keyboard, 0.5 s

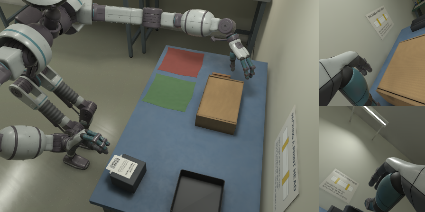R -238 966 649, 90 21 -37, 19 -98 -9, 35, tips 21 30 153, 30 85 155, 6 86 155. L 433 948 1123, 20 95 -24, -43 30 85, 105, tips 21 5 154, 29 -120 155, 6 -121 154. Base. Camera 1939, 0 74 68, 100 0 0

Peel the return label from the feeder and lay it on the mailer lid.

R> a15 f43 s11 k2 l4 L> x1
